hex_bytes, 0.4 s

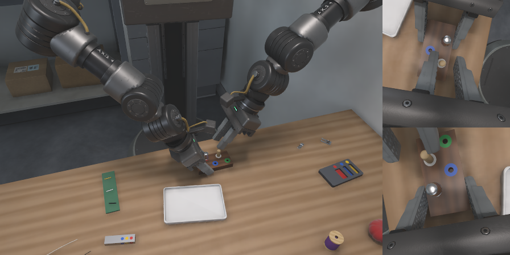R 44 634 518, 50 85 15, 29 -1 -96, 50. L 83 573 544, -48 86 -14, -29 0 96, 22. Camera 650, 1 69 72, 100 -1 0

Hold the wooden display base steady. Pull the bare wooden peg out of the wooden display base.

8097FB8008008008006E877F7F984D8038B3801CCC
